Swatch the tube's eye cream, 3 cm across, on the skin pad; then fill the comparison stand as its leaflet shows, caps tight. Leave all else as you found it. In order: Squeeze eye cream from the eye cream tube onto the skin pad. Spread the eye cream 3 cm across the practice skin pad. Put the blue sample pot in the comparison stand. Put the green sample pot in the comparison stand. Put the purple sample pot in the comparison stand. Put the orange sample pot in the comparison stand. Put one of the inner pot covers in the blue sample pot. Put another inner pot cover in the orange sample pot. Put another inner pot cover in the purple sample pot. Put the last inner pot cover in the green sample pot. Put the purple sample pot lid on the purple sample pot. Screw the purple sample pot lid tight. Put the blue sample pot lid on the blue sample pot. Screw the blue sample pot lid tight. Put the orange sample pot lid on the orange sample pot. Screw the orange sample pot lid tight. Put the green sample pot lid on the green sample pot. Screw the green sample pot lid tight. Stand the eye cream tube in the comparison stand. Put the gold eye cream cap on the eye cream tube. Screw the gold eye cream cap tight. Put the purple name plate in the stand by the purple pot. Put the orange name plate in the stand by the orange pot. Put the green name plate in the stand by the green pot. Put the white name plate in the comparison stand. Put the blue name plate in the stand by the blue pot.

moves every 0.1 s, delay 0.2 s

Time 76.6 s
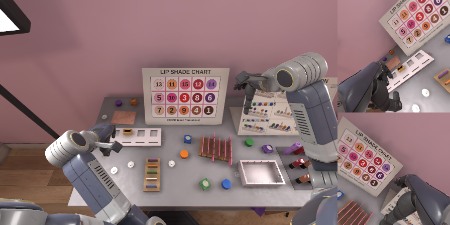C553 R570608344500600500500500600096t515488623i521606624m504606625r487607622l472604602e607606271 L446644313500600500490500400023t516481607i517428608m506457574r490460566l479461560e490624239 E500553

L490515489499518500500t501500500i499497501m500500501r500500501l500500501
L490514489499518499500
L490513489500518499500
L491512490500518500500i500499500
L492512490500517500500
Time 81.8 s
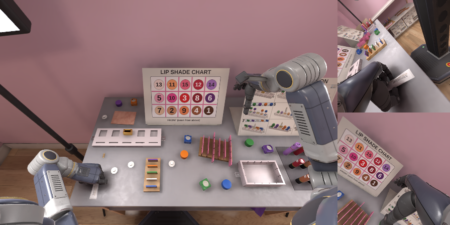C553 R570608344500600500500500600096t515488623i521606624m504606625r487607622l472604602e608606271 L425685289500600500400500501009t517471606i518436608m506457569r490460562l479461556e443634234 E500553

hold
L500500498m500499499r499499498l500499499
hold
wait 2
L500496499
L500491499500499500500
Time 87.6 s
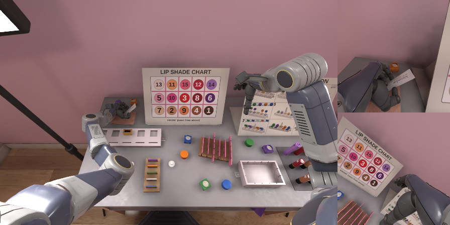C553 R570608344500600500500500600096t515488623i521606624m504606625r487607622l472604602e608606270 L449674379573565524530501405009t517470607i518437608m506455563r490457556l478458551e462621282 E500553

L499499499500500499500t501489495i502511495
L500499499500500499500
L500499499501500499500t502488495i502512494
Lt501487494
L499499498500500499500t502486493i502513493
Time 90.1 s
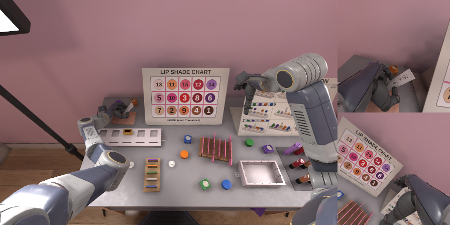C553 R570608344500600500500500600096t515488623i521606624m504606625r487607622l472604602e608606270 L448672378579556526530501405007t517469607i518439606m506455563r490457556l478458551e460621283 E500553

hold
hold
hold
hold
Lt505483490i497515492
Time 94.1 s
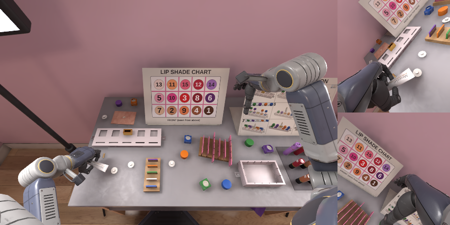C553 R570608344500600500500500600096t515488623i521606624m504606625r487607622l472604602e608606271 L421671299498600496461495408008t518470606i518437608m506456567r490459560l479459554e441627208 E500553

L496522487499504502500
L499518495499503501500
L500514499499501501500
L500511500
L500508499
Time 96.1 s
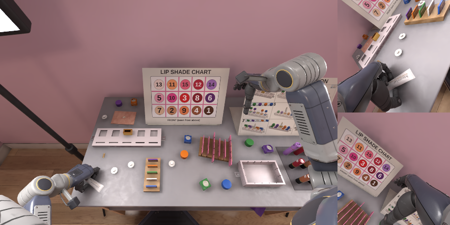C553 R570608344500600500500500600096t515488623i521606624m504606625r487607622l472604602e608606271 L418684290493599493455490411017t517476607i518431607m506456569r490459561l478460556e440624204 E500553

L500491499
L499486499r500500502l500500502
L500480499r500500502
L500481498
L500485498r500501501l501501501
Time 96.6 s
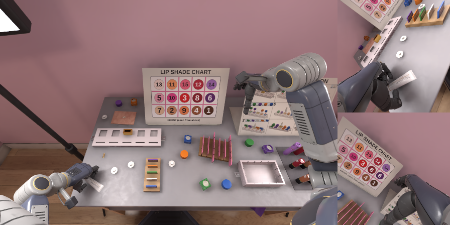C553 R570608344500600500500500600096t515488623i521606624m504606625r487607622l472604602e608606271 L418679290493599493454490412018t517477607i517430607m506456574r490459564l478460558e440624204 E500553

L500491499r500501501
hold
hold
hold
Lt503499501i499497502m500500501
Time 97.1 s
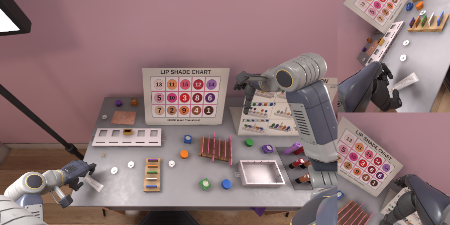C553 R570608344500600500500500600096t515488623i521606624m504606625r487607622l472604602e608606271 L418673290493599493453490412018t517477607i517430607m506456574r490460566l479461560e440624204 E500553

Lt523487503i499483508m499499515r500500502l500500501
Lt543468497i501456506m498476543r498493531l500501511
Lt546450483i504442496m497425546r494454554l493482538
Lt527441470i509450486m499394512r490410538l482441540
Lt498447468i508473486m500414485r491406505l480420515
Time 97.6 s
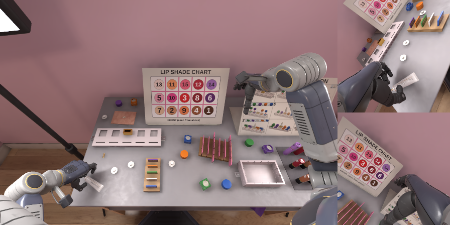C553 R570608344500600500500500600096t515488623i521606624m504606625r487607622l472604602e608606271 L418673290493599493454490412019t549458609i516400617m505448605r491460584l479462566e440624204 E500553

Lt487466479i506489490r499441482l485438493
Lt493487490i502497498m501495495r502480486l496470484
Lt497503504i496517515m500521515r502499498l500492493
Lt495521513i491551528m499568519r503539517l503514509
Lt483534514i492579524m501598487r506585502l510557511
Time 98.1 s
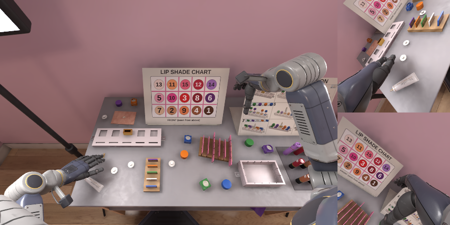C553 R570608344500600500500500600096t515488623i521606624m504606625r487607622l472604602e608606271 L418673290493599493454490412028t560398574i526360601m504351606r482361603l459382590e440624204 E500553

Lt471544504i496569510m502582457r507591467l516577485
Lt471538494r505557449l514560461
Lt480526495i500515497r502518460l510525460
Lt489512495i500505499m500502493l504503480
Lt495502497m500500495r500501494l501500494
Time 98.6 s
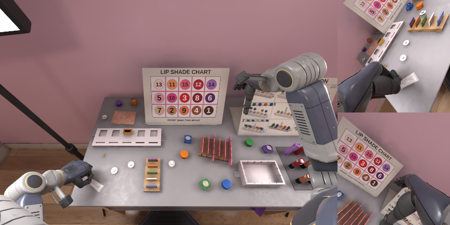C553 R570608344500600500500500600096t515488623i521606624m504606625r487607622l472604602e608606271 L418673290493599493454490412000t530447585i516445627m506456581r490459576l476460572e440624204 E500553

L500498502t497502497i501505499r500500498
L501494507
L504492515501500500500l500500499
L506494526t500501500
L507496536501499499500
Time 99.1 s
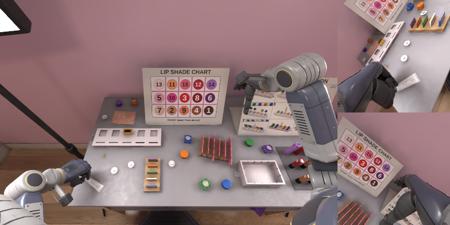C553 R570608344500600500500500600096t515488623i521606624m504606625r487607622l472604602e608606271 L418672292493599493454490412000t521455580i517452625m506457574r490460566l478461560e440626207 E500553

L508497544501498499500
L508498544501498500500
L508500534501499500500
L508500525501499499500
L506499523
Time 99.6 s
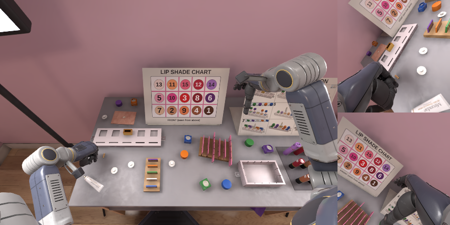C553 R570608344500600500500500600096t515488623i521606624m504606625r487607622l472604602e608606271 L422670314494600495455493411000t521456580i518453624m506457574r490460566l477461560e454635235 E500553

L506499530501499500500
L507499541502499499500
L508499548502498499500
L509499550502498499500
L510499550502498499500e507483540
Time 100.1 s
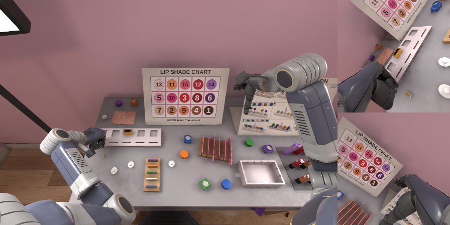C553 R570608344500600500500500600096t515488623i521606624m504606625r487607622l472604602e608606271 L426671332497600497457496410000t521456580i518453624m506457574r490460566l477461560e467630262 E500553

L510499549502498499500e504481537
L510499548e500481534
L510500548502498500500e497481532
L510501545502498499500e495482528
L508502538502499499500e493483524
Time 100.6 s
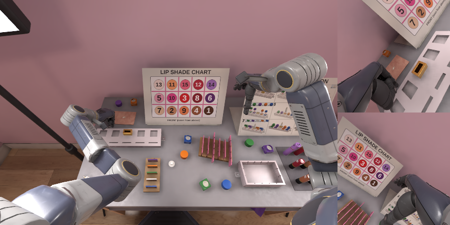C553 R570608344500600500500500600096t515488623i521606624m504606625r487607622l472604602e608606270 L432670360499600498460498409000t521456580i518453624m506457574r490460566l477461560e468619283 E500553

L506504527
L504507516
L502507507501499500500
hold
L501500499
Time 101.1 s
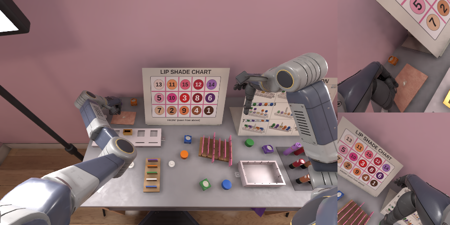C553 R570608344500600500500500600096t515488623i521606624m504606625r487607622l472604602e608606270 L435673376500600500461500408000t521456580i518453624m506457574r490460566l477461560e465613291 E500553

hold
hold
L507505497
L512509495
L509510496
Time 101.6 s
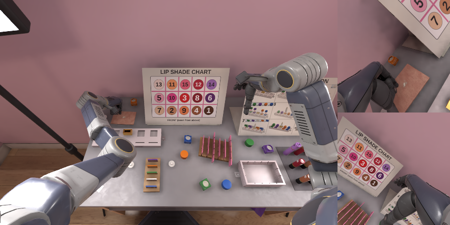C553 R570608344500600500500500600096t515488623i521606624m504606625r487607622l472604602e608606270 L435673377500600501462500408000t521456580i518453624m506457574r490460566l477461560e465614290 E500553

L503509498
L500507499
L499505499
L499503499
hold
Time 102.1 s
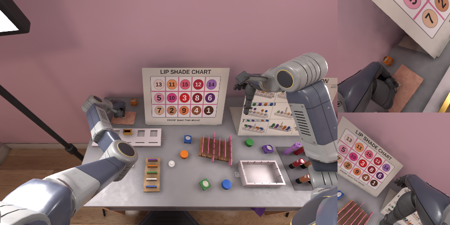C553 R570608344500600500500500600096t515488623i521606624m504606625r487607622l472604602e608606270 L439679376500600500461500408000t521456580i518453624m506457574r490460566l477461560e466615289 E500553

L499500497
L498500496
L500500496
L503500496
L504500499i499498500
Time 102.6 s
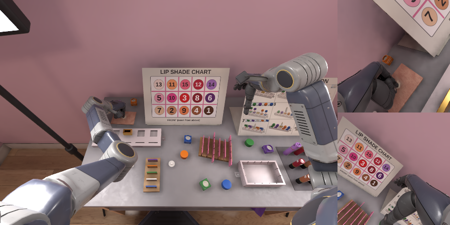C553 R570608344500600500500500600096t515488623i521606624m504606625r487607622l472604602e608606270 L438679375500600501462501408000t521456580i518453624m506457574r490460566l477461560e466616288 E500553

L503500502
L500500504
L497500504i499497501
L494499501
L493499498
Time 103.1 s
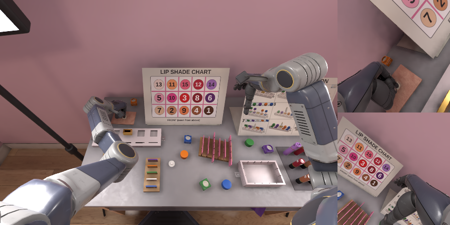C553 R570608344500600500500500600096t515488623i521606624m504606625r487607622l472604602e607606270 L439679376500600500461500408000t521456580i518455624m506457574r490460566l477461560e465615289 E500553

L495500495i499496501
L498500492
L502500492
L505500494i499497501
L507500498i499496501
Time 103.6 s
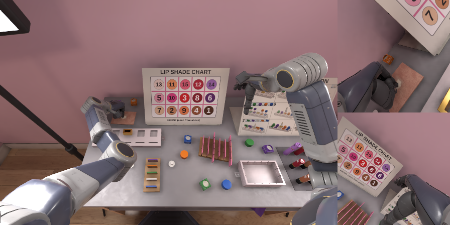C553 R570608344500600500500500600096t515488623i521606624m504606625r487607622l472604602e608606270 L438679374500600501462501408000t521456580i517452624m506457574r490460566l477461560e466616287 E500553

L507500502
L505500506i499497501
L501500507i499496501
L497500506
L494500505
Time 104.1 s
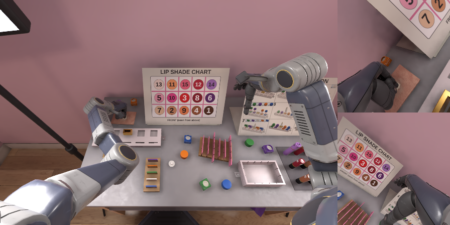C553 R570608344500600500500500600096t515488623i521606624m504606625r487607622l472604602e608606271 L441679376500600500461500408000t521456580i517453624m506457574r490460566l477461560e466616288 E500553

L491500502
L490500498i499495501
L493500494i499495501
L495500491i499495501e502500499
L499500490i499495501e504501497
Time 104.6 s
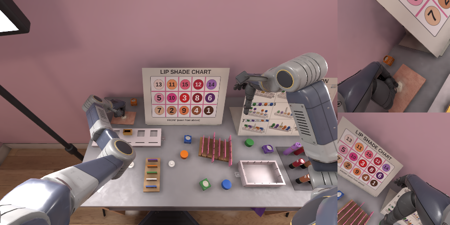C553 R570608344500600500500500600096t515488623i521606624m504606625r487607622l472604602e608606270 L437679377500600500461500408000t521456580i517452624m506457574r490460566l477461560e464615289 E500553

L502500491i499495501
L505500493
L508500495
L509500498i499496501
L509500502
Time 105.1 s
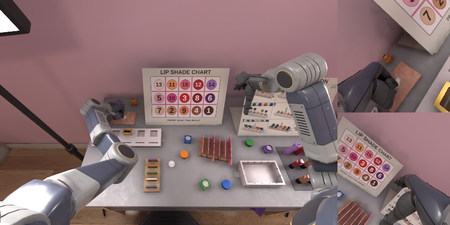C553 R570608344500600500500500600096t515488623i521606624m504606625r487607622l472604602e608606270 L438679373500600501461501408000t521456580i517451625m506457574r490460566l477461560e467617286 E500553

L507500505
L504500508i499496501
L499500509
L496500508
L492500506i499495501
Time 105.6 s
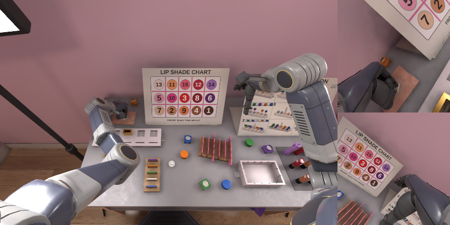C553 R570608344500600500500500600096t515488623i521606624m504606625r487607622l472604602e607606270 L442679376500600500461500408000t521456580i517452625m506457574r490460566l477461560e467615288 E500553

L490500503
L490500499i499494501
L491500496i499494501
L492500493i499494501
L494500491i499494501
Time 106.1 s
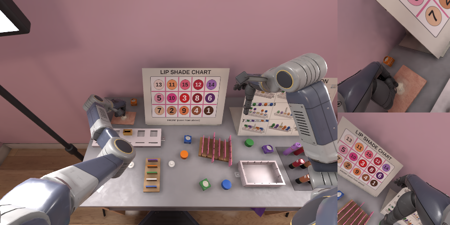C553 R570608344500600500500500600096t515488623i521606624m504606625r487607622l472604602e608606270 L438679378500600500461500408000t521456580i517451625m506457574r490460566l477461560e464614290 E500553

L498500489i499496501
L502500489
L506501491i499497500
L508501493i499497500
L510501497
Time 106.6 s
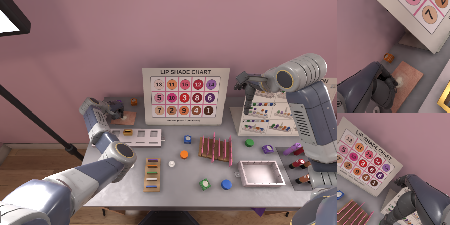C553 R570608344500600500500500600096t515488623i521606624m504606625r487607622l472604602e608606270 L437679374500600501462501408000t521456580i517449626m506457574r490460566l477461560e466617287 E500553

L511501500
L509500504
L506500506i499494501
L498500507
L492500506
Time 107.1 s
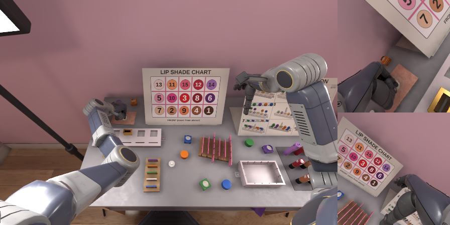C553 R570608344500600500500500600096t515488623i521606624m504606625r487607622l472604602e607606270 L441679374500600500461500408000t521456580i517452625m506457574r490460566l477461560e467617286 E500553

L492500502i498492502
L496500497e501498503
hold
hold
L499501499i499496500
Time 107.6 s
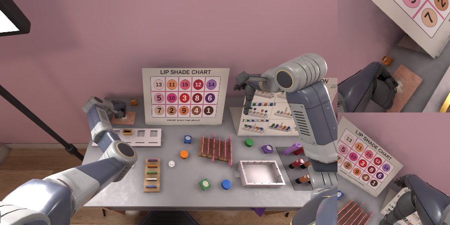C553 R570608344500600500500500600096t515488623i521606624m504606625r487607622l472604602e607606270 L439679376500600500461501408000t521456580i517448626m506457574r490460566l477461560e466615289 E500553

Li499497500
hold
hold
L499499498i499498500
L499497498
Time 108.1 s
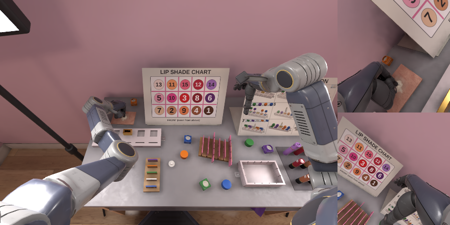C553 R570608344500600500500500600096t515488623i521606624m504606625r487607622l472604602e607606270 L439679376500600501461501408000t521456580i517449625m506457574r490460566l477461560e466615289 E500553

L499494499i500499500
L498490500i500501500
L493483502i500499500
L488480504i500499500
L490486503i500501500
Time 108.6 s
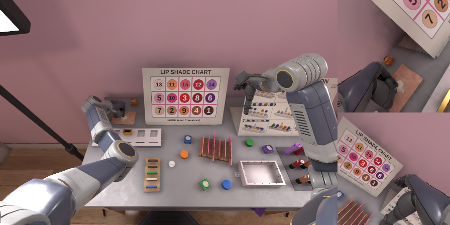C553 R570608344500600500500500600096t515488623i521606624m504606625r487607622l472604602e608606270 L438676375500600500461500408000t521456580i517452625m506457574r490460566l477461560e466615289 E500553

Li500501500
hold
L500499499
hold
hold
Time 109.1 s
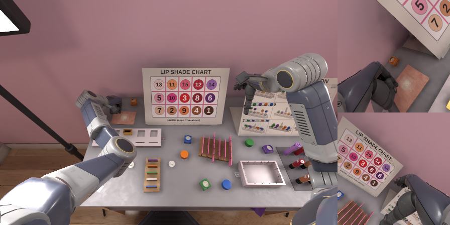C553 R570608344500600500500500600096t515488623i521606624m504606625r487607622l472604602e608606270 L435672377500600500461500408000t521456580i517452625m506457574r490460566l477461560e465613291 E500553

hold
hold
Ri501500500r500492501l500499501
Ri502500500m501500500r500462496l502480507
Rm502500500r502437471l505448498
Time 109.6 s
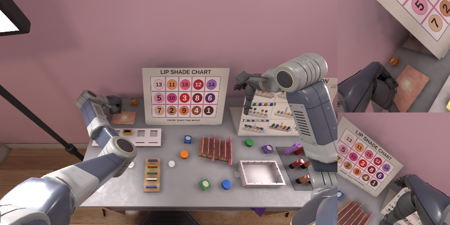C553 R570608344500600500500500600096t515488623i521606624m504606625r487607622l472604602e608606270 L435671377500600500461500408000t521456580i517452624m506457574r490460566l477461560e465613291 E500553

Ri502500500m502500500r502446450l507437471
Rr502472451l505457452
Rr501495472l502486460
Rl500500482
Rr500501497
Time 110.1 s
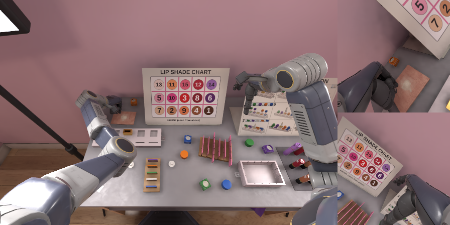C553 R570608344500600500500500600096t515488623i524605624m506606625r489540572l479537570e608606270 L435671377500600500461500408000t521456580i517452624m506457574r490460566l477461560e465613291 E500553

R497503499t500508501i500489501m500492500r500500498l501500498
R493509498t500512501i500485501m500488500
R486518497500501500500t500512501i500487500m500488500
R480527497t500512500i500489500m500488500
R475534497500501500500t500513500i500488500m500488500
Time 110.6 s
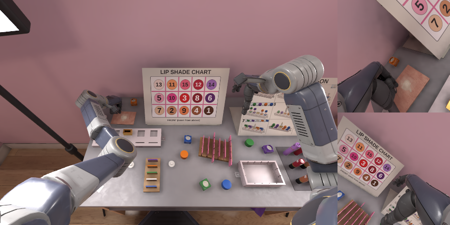C553 R568611344500600500500500600083t515497624i524593626m506597625r490540566l479539560e605609269 L435671377500600500461500408000t521456580i517452624m506457574r490460566l477461560e465613291 E500553

R471540497500502500500t500513500i500489500m500488500e482521489
R469543496501503500500t500505500i500495500m500489500e480521488
R468544496501503499500t500504500i500497500m500495500e479520488
R468544496500503500500t500503500m500497500e478518489
R468544496500503500500e478516489
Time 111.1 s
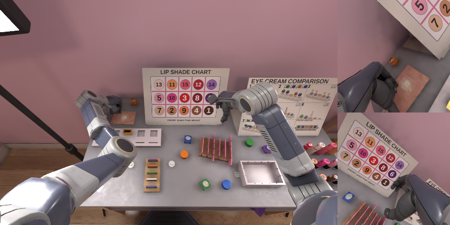C553 R553632342500600500504500600053t515512624i524579625m506580625r490540566l479539560e595620263 L435671377500600500461500408000t521456580i517452624m506457574r490460566l477461560e465613291 E500553

R469544496i500498500m500497500e478514490
R469544496501502500500t500508499i500495499m500495499r500500498l500501498e480512492
R471541496501503500500t500501500i500501500m501500500r501500500l500501500
R474536497i500502500r500500501
R480528497500501500500m500503500r500500501l500500501
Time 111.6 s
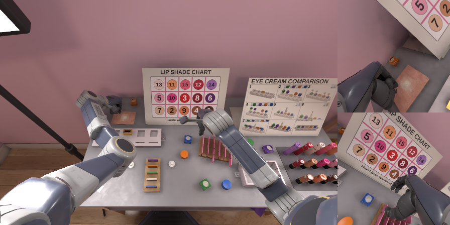C553 R536657341500600500509500600042t515518624i524575625m506575625r490540565l479539559e584628258 L435671377500600500461500408000t521456580i517452624m506457574r490460566l477461560e465613291 E500553

R486519498
R492511498
hold
hold
hold
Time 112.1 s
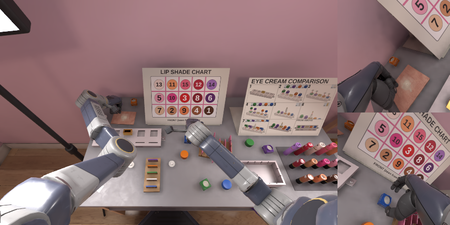C553 R527669340500600500510500599047t515516624i524578625m506578625r490540566l478539560e579629257 L435671377500600500461500408000t521456580i517452624m506457574r490460566l477461560e465613291 E500553

hold
hold
hold
R501499499
hold
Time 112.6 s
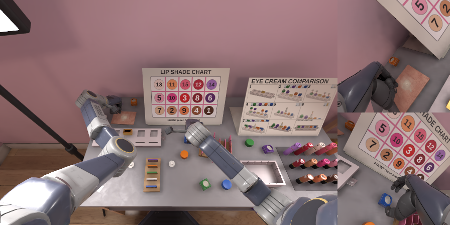C553 R527669340500600500510500599047t515516624i524578625m506578625r490540566l478539560e579629257 L435671377500600500461500408000t521456580i517452624m506457574r490460566l477461560e465613291 E500553

hold
hold
R500504499
R500510499
R501515498
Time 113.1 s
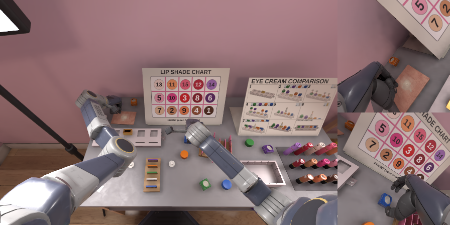C553 R528669340500600500510500599047t515516624i524578625m506578625r490540566l478539560e579629257 L435671377500600500461500408000t521456580i517452624m506457574r490460566l477461560e465613291 E500553

R501516498t500502500i500497500m500497500e500501497
R500514499t500505500i500498500m500498500e501500500
R500510499t500502500i500498500m500498500
R500505499t500505500i500498500m500499500
Rt500499500i500499500
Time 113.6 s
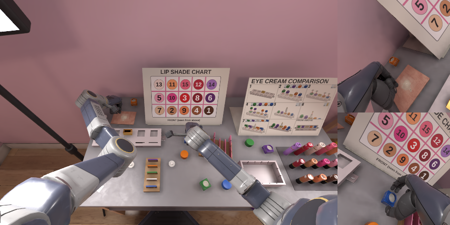C553 R528676340500600500510500599043t515519624i524576625m506576625r490540566l478539560e579630255 L435671377500600500461500408000t521456580i517452624m506457574r490460566l477461560e465613291 E500553

hold
R500499499t500503500i500496500m500497500
Ri500495500m500496500
Rt500505500i500495500m500496500
Rt500504500i500495500m500496500
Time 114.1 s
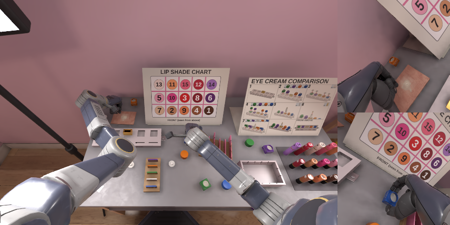C553 R528677340500600500510500599038t515520624i524573625m506574625r490540566l478539560e579630255 L435671377500600500461500408000t521456580i517452624m506457574r490460566l477461560e465613291 E500553

Rt500499500i500501500m500496500
Rt500501500i500499500m501500500
Rt501508498i499497499m500499499r500500499l501500499
Rt501514497i499493499m500497499r500500497l501500497
Rt501516496i499492498m499494498
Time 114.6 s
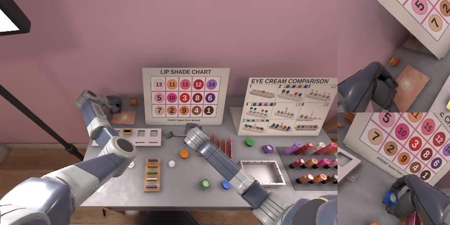C553 R528677340500600500510500599035t515521625i524571626m507571625r490540566l478539560e579630255 L435671377500600500461500408000t521456580i517452624m506457574r490460566l477461560e465613291 E500553

Rt501514497r500500497
Rm500493498r500500497l500500498
Rl500500498
Rr500500497l500500498
Rr500500497l501501498
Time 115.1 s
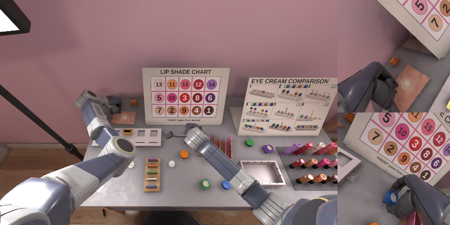C553 R528677340500600500510500599031t515524624i524570625m506571625r490540562l479540556e579630255 L435671377500600500461500408000t521456580i517452624m506457574r490460566l477461560e465613291 E500553

R500497499
R499494499r500501498l500501498
R495487500
R489481501500499500500
R477482503500498500500r499501498l500501498
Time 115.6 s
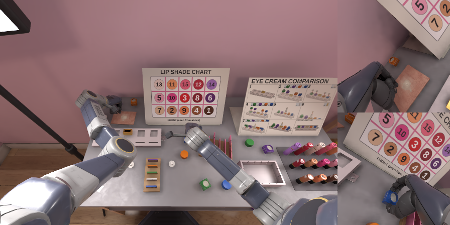C553 R527676340500600500510500599031t515524624i524570625m506570625r490540558l479541553e579630257 L435671377500600500461500408000t521456580i517452624m506457574r490460566l477461560e465613291 E500553

R464487505500498500500
R456492507500497500500e486487542
R452495507500497500500r500502499e481485543
R451497508501497500500e475485539
R453498507501497501500e471486533
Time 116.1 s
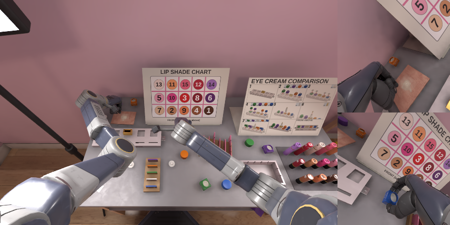C553 R510669343501600500506500600031t515524624i524570625m507570625r490541556l478542551e572624275 L435671377500600500461500408000t521456580i517452624m506457574r490460566l477461560e465613291 E500553

R459498505500497501500
R466499504
R475499503
R484499502501499500500
R493499501
